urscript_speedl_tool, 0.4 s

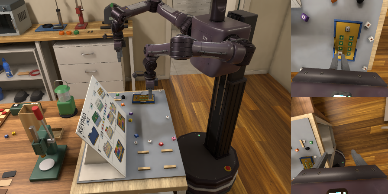R -187 612 1394, 0 100 0, 3 0 100, 77. L 8 743 1123, 0 100 0, 3 0 100, 10. Base. Camera 800, -2 56 83, 100 3 0

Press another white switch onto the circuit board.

speedl(in_tool([-0.001, 0.000, -0.001, 0.00, 0.00, 0.00]), a=5) # right
rq_move(76) # right
speedl(in_tool([-0.084, -0.136, -0.063, 0.01, 0.00, 0.29]), a=5) # left
rq_move(223) # left
set_base([0.000, 0.000, 0.000])
